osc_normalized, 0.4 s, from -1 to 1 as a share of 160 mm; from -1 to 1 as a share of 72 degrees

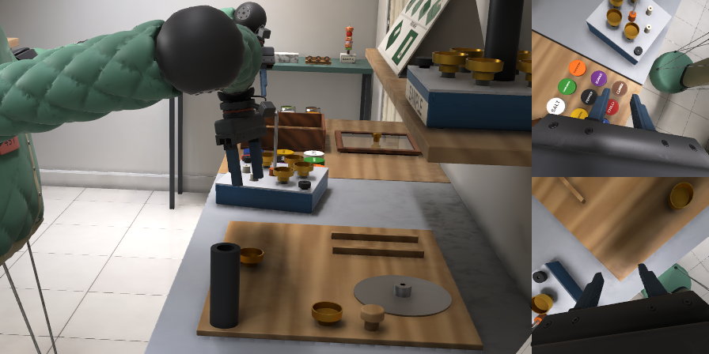R 598 66 120, 17 -10 -98, -50 -86 0, 62. L 571 599 198, 12 -47 -88, -97 -25 1, 37. Base. Camera 712 -1442 547, -5 96 -27, 100 6 3

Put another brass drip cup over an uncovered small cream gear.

[0.070, -0.583, -0.080, 0.033, 0.053, 0.046, -0.12, 0.001, -0.003, 0.001, 0.000, 0.000, 0.000, 0.33, 0.000, 0.000, 0.000]
